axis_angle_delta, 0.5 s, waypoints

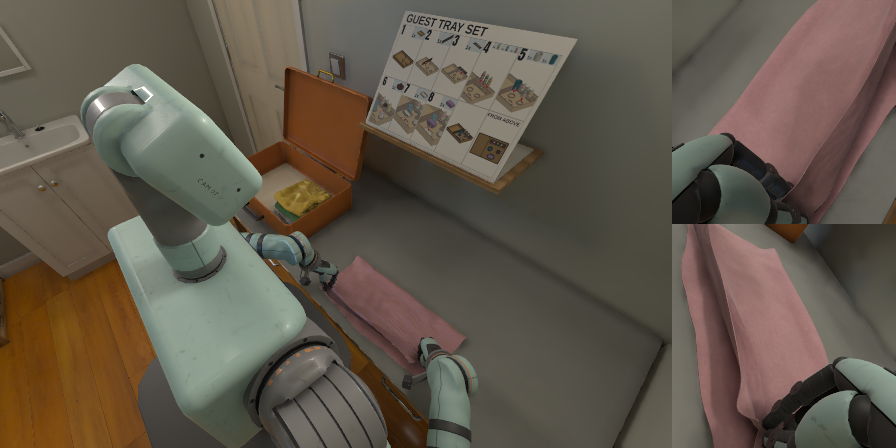R 319 -200 16, -5 4 -100, 72 69 -1, 0, tips 13 37 103, 19 47 106, 4 43 104. L 274 133 18, -22 -5 -97, -94 26 20, 0, tips 12 -33 106, 18 -43 106, 6 -42 106. Base. Camera 4 -319 836, 41 56 -72, 76 -64 -7

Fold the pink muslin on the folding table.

right position: -0.2 -0.1 -0.3; rotation: 0.14 -0.97 0.19 6.0; gripper: 0.8; thumb: 0.0 -0.9 0.2; index: -0.2 0.4 0.0; middle: 0.0 0.8 0.1
left position: -0.2 0.0 0.0; rotation: 0.64 -0.75 -0.15 4.9; thumb: 0.1 0.1 -0.2; index: 0.0 -0.4 0.0; middle: -0.3 -0.4 -0.1
base: 0.0 0.0 0.0
